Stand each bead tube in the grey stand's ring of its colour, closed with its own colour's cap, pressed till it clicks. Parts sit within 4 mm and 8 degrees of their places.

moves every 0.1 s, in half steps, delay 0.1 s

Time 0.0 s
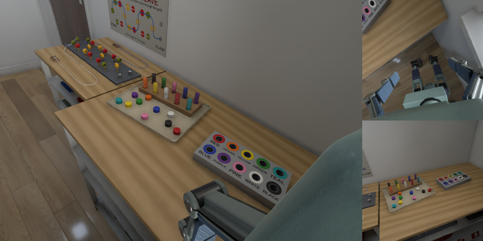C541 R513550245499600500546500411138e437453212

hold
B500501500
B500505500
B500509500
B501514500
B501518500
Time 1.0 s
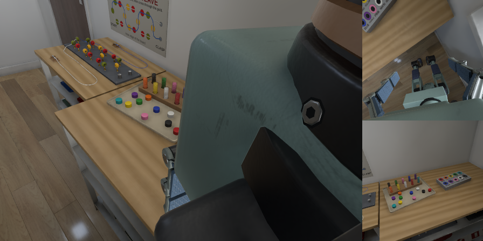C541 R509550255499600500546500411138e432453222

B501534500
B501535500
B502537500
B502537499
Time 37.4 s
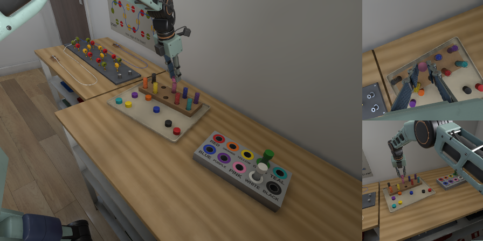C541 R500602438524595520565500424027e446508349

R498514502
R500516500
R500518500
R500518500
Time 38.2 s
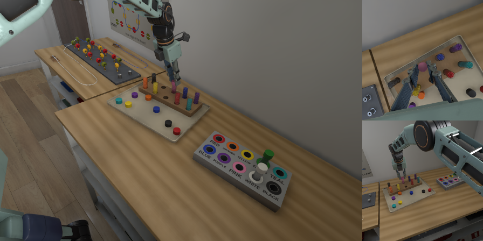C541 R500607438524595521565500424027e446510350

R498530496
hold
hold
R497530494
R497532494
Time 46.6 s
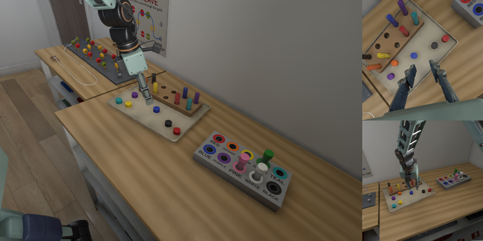C541 R474603397525596510538499408043e424476333

R417532563
R428536555500500502500
R443540543
R461542529
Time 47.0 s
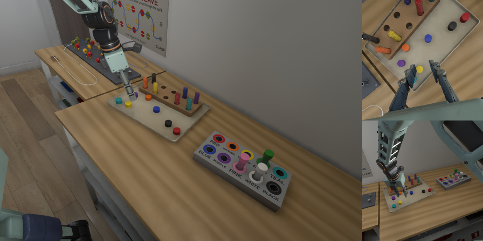C541 R457610410525596509537499407043e416484341

R481538512
R494526503502500502500
R500512500
R502502500
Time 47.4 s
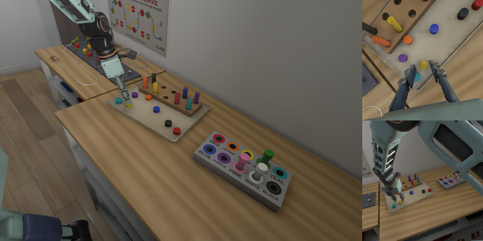C541 R453617413524597510537500407043e413489346

hold
hold
R502510498
R502520498
R502524498
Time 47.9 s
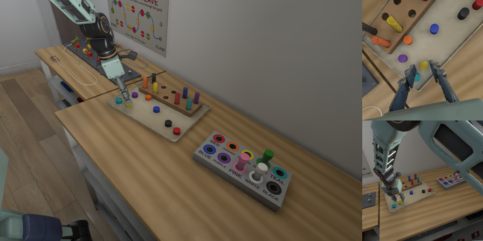C541 R453618412524597510537500407043e414490346

R500518500
R500512500
R500508500
R500504500
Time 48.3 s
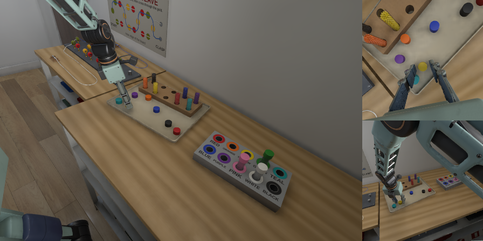C541 R454622412524597510537500407043e414492348

hold
R500500500500500500460
R500500500500500500460
R500500500500500500460
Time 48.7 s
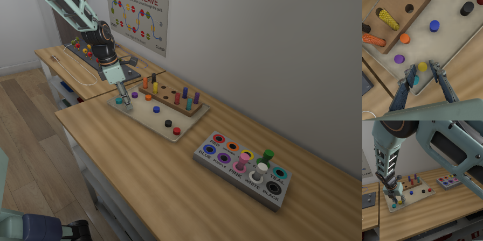C541 R454623412524597510537500407042e414492348

R500500500500500500467
hold
hold
R500498500
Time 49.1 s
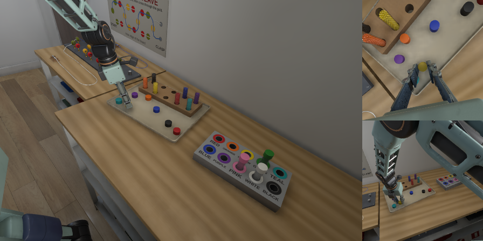C541 R454623412524597510537500407027e414492348

R500484500
R502466502
R511456509500498500500
R523452519
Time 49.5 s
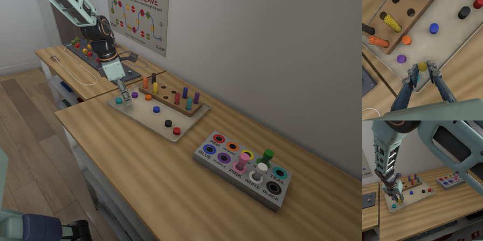C541 R454618413524597510538500407027e414490346

R538448534498496500500
R552446544500494500500
R561446551500494500500
R565452551500494500500
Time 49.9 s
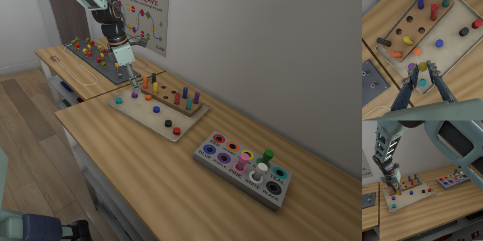C541 R463607420524597510541500409027e419489345

R563460553500494500500
R558470549502494500500
R547486539
R534500528502498498500
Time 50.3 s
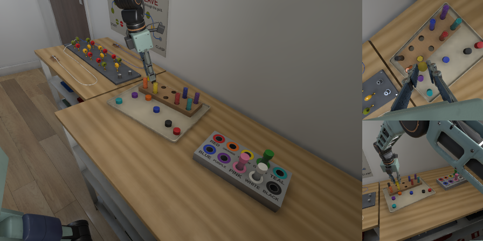C541 R476599431523597511545500410027e428495348

R518514516
R507520507
R502514502
R500506500
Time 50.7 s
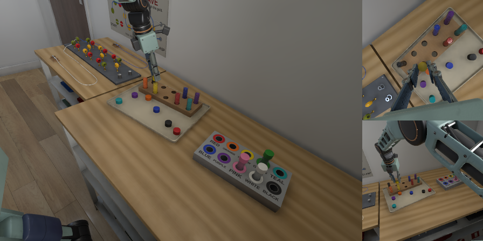C541 R479602435523597512545500411027e432501351

hold
hold
R500506500
R498512500
R498516500
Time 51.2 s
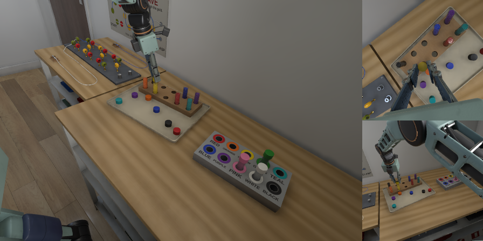C541 R479603435523597512545500411027e432501351

R498518500
R500518500
R500518500
R500518500
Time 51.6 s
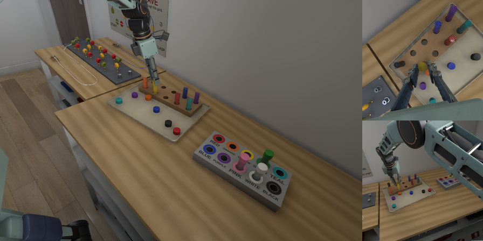C541 R479606435523596512545500411027e432503352

R498518498
R498526496
R498530496
R498530496
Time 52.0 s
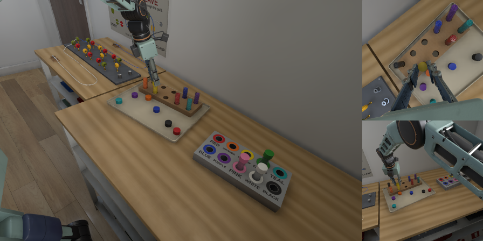C541 R479607435524596513545501411028e431503352

hold
R498524496
hold
R498520496
R500512498
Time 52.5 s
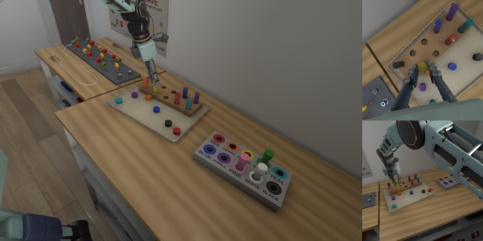C541 R479608434524596513545501411028e431504352

R500498500
R500474502
R504448500
R512432486
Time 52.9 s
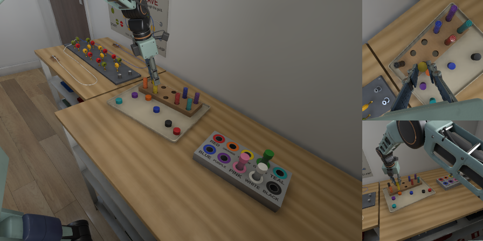C541 R479605435523596512545500411028e432503352

R525432473
R545442454
R563450438
R574462428
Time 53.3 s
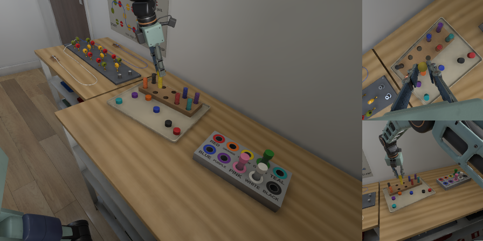C541 R486591427524596512545500411028e433494346

R575472424
R577480424
R577484424
R575490424
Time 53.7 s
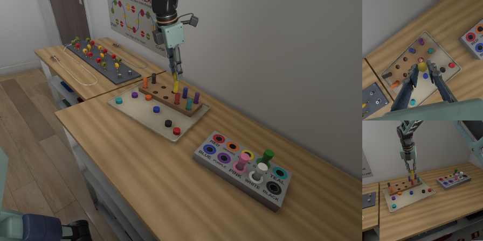C541 R503585411523597512545501411028e440485336

R577492422
R577496420500500498500
R577498422
R577500422
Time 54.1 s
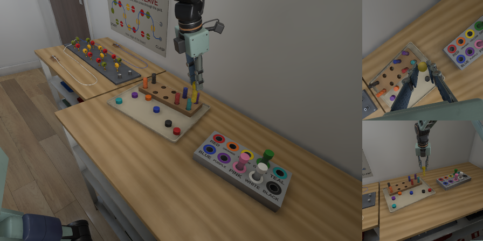C541 R520584394524596512545500411028e448480327

R579502424
R579506424
R577508422
R577512422500500498500
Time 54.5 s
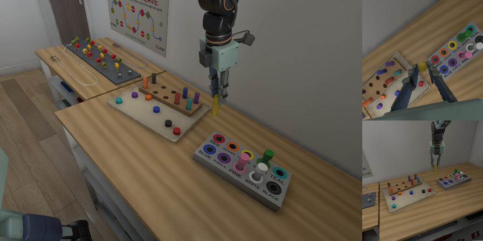C541 R537585377524596512545500411028e456480320

R577514422
R577520422
R574524426
R565534436
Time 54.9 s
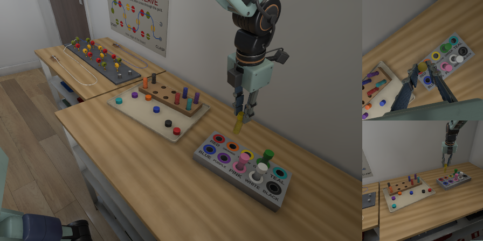C541 R554588360524596512545500411028e466483313

R552538449
R531538470
R511532489
R502520498
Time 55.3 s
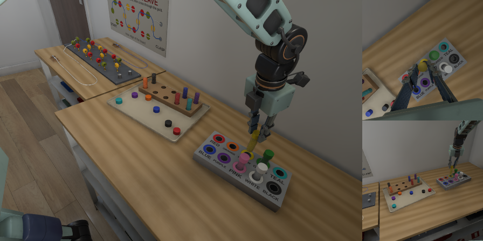C541 R563596351524596513545500411028e475489308

hold
hold
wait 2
R500504498
R500510498
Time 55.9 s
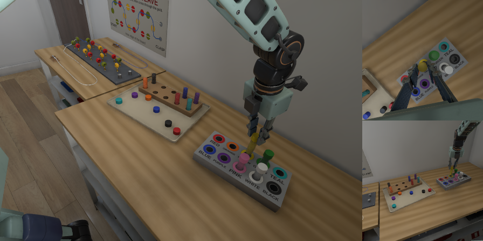C541 R563598351524596512545500411028e476490309

R500516500
R500518500
R500526500
R500532500
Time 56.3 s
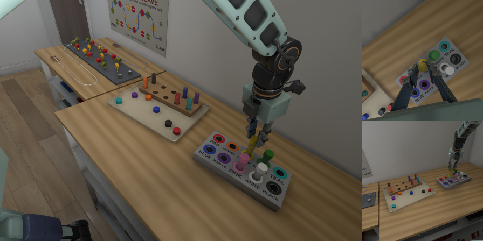C541 R563601351524596512545500411028e476491309

R500530500
R500520500
R500510500
hold
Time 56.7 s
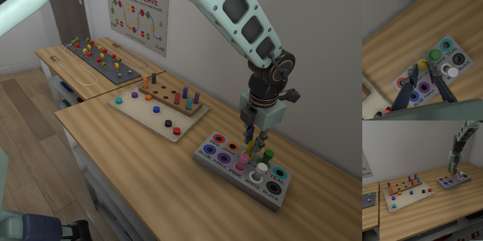C541 R563607351524596512545500411028e478494310

hold
R500504500500500500515
hold
hold
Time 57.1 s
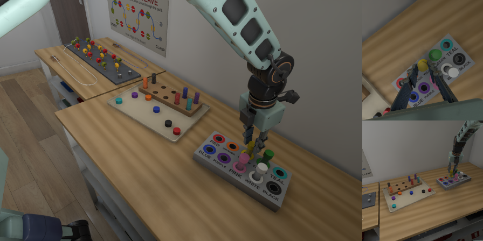C541 R563608351525596512545500411036e478494310

R500498500
R500488500
R500468500
R491458507500498500500
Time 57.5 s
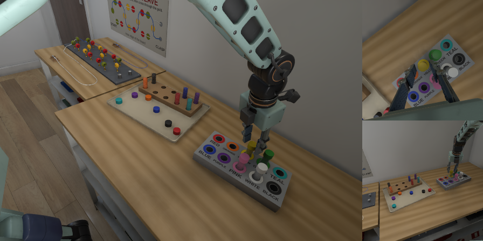C541 R563606351525596512545500411043e478494310

R478458517500496500500
R456468534500494500500
R434476550500494500500
R417484563500492500500
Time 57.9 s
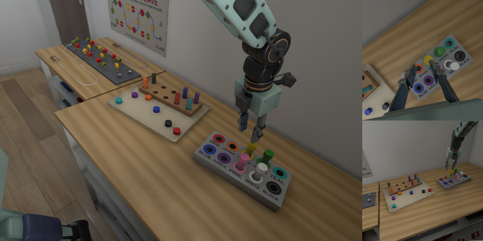C541 R557598356524596514548500412043e473488310

R410490568500490500500
R411496565500488500500
R412498569500486500500
R410502569500486502500
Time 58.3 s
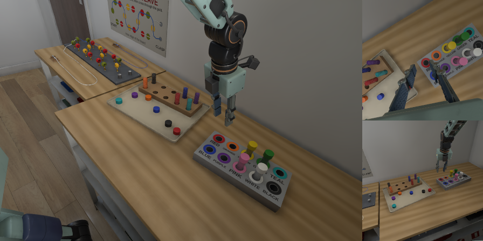C541 R537596370524596516555500417043e462481315

R412504567500486502500
R410506568502484500500
R411508565502484500500
R410510568500486500500e458498531
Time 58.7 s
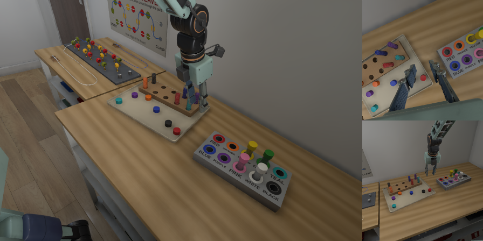C541 R518597385522596519564500423043e453478320

R412510569500484500500e456502534
R412512567500484500500e461504531
R411514565502484500500
R411516565502486500500
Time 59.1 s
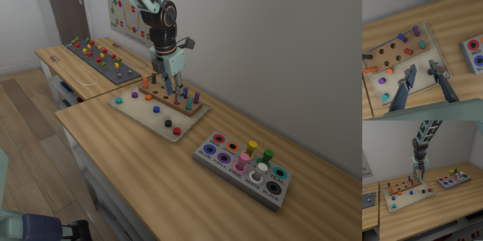C541 R498599399520596521573500431043e444478327

R410518568500486500500
R412520567500486500500
R412522567502486500500
R414526567502488500500
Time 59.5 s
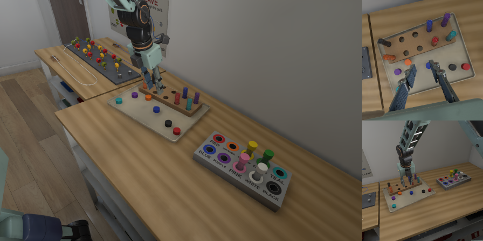C541 R479603414518595524579500439043e436481334

R413530565502490500500
R422536558502490500500
R435540548502492500500
R458540531
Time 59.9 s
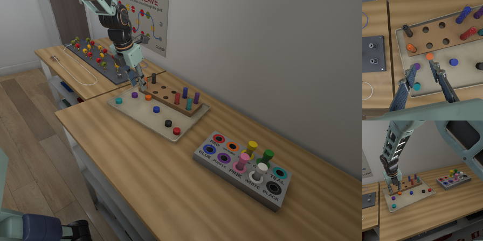C541 R461610427517595526584500446043e428488343

R482538514500498500500
R497528504
hold
R500502500
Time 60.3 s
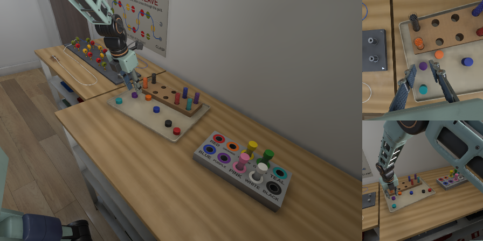C541 R457618430517595526585500447043e426494348

hold
hold
R500510500
R500520500
R500524500
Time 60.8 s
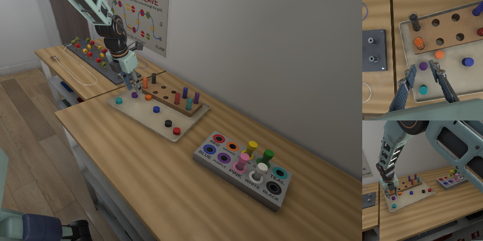C541 R457618430517595526585500447043e426494348

R500520500
R500514500
R500508500
R502504500
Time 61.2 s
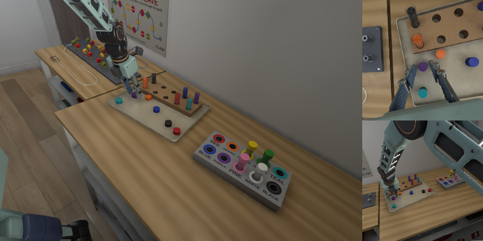C541 R457623430517595526585500447043e426497350

hold
R500500500
R498500500500500500460
R500500500500500500460
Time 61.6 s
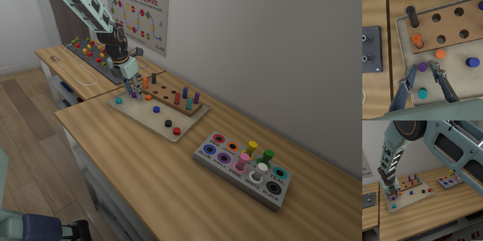C541 R457623430517595526585500447043e426497350

R500500500500500500460
R500500500500500500463
hold
hold
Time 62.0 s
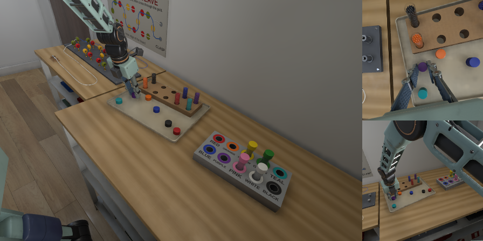C541 R457623430517595526585500447028e426497350

R500496500
R500482500
R504466500
R520458496
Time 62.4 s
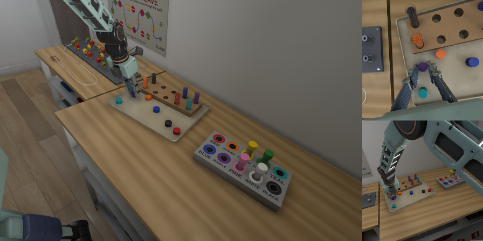C541 R457622430517595526585500447028e426496349

R539458493500502500500
R565456490500506500500
R585452490500510500500
R597452488500510500500
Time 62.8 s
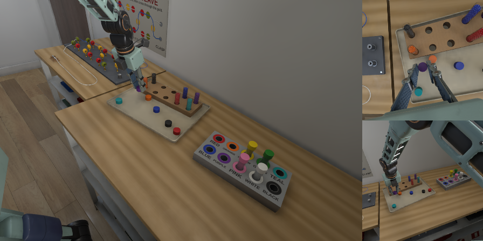C541 R465612429517595526584500445028e430492345

R601456486500510500500
R603458485500512500500
R603462485500514500500
R605466485500514500500
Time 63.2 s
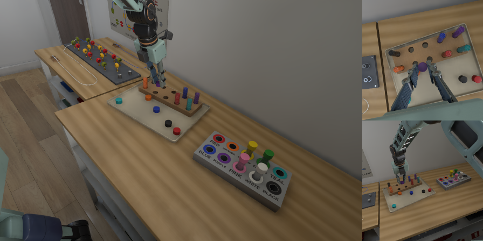C541 R486603426519595524579500439028e440491341

R607472485500512498500
R605480487502510498500
R603486487502510498500
R589502487500508500500
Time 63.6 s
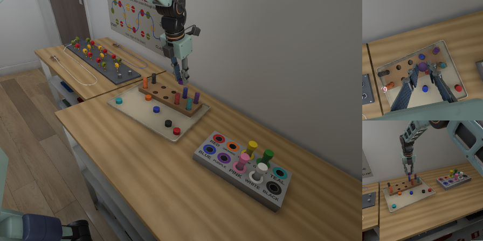C541 R509596423521595522573500432028e450495340

R566518492500506500500
R538530497
R516532498
R502520500
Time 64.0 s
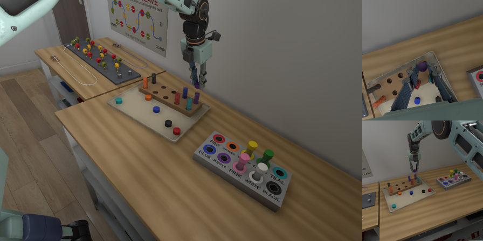C541 R524599421522595521570500428028e459504340

hold
hold
hold
R500506500
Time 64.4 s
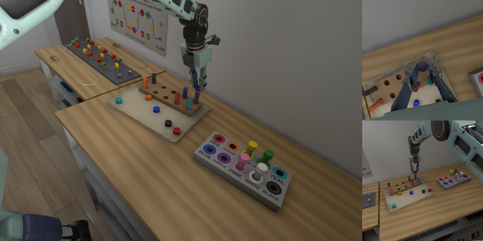C541 R525602421522595522570500428028e459505340

R498510500
R498516500
R498518500
R500518500
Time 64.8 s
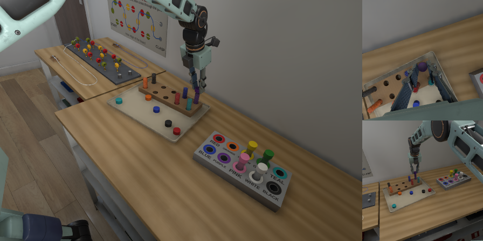C541 R524604421522595522570500428028e459506341

R500518500
R498520498
R500518498
R498520496
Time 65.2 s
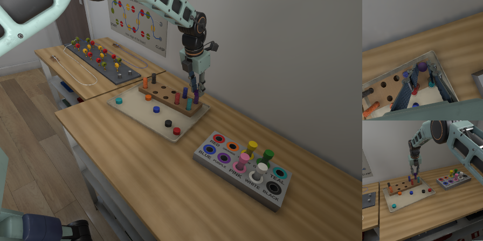C541 R524607421522595522570500428028e459507341

R498526496
hold
hold
hold
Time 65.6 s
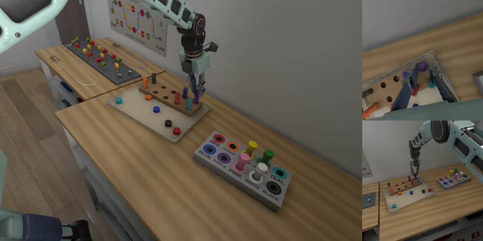C541 R524608421523594523570500428028e459507341

R498526496
R498528496
hold
hold
hold
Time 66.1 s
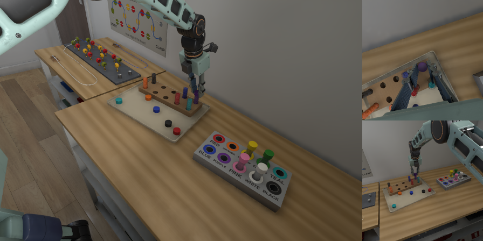C541 R524608421523594523569500428028e459507341

R498512498
R500498500
R500478500
R502458498
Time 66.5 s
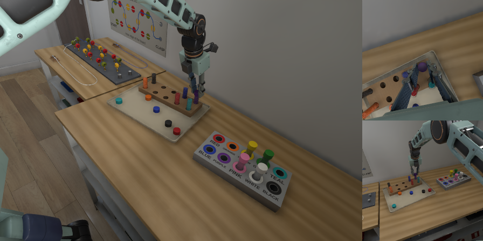C541 R524608421522595522570500428027e459508341

R503452490
R505462477500502500500
R510466452500504500500
R517468427500506500500
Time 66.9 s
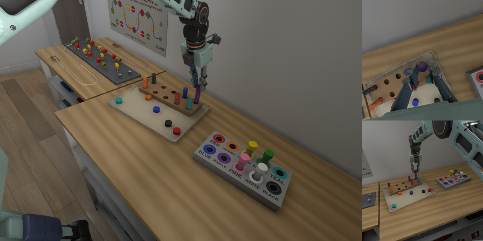C541 R525600419522595522569500428027e459502339

R521470411500508500500
R522476403500510500500
R524478396498510500500
R525480394498512500500
